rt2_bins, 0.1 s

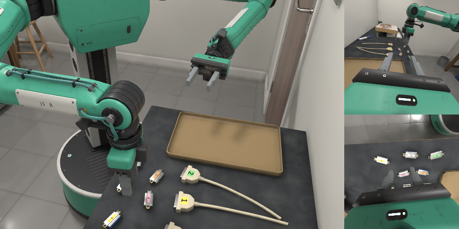R 714 -184 70, 0 1 -100, -79 61 0, 47. L 547 111 148, 59 -80 -10, -81 -59 0, 50. Camera 1162 -344 609, -69 41 -60, 50 86 2

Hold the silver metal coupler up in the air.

0 130 130 123 129 129 133 145 133 124 124 125 126 135 139
